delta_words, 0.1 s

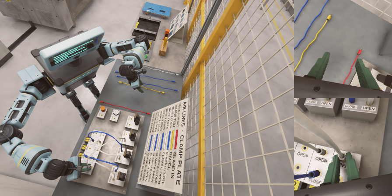R -247 984 83, 55 82 12, 22 -1 -98, 14. L 55 827 586, 49 87 6, 9 1 -100, 57. Base. Camera 1062, 10 85 52, 99 -11 0

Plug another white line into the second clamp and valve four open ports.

R down 13 tipleft 1 close 14 L right 1 near 1 tipaway 0 B500500500
